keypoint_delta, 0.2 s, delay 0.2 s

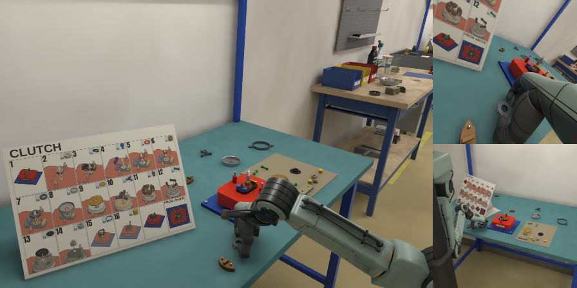R 77 585 701, -12 99 2, -8 -3 100, 26, tips 22 25 128, 22 88 131, 8 53 89, -13 48 80. Base. Camera 587, 1 39 92, 100 -3 0

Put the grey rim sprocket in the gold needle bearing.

R500501500500500508501501493t500505500i500495500m500500500r500500500
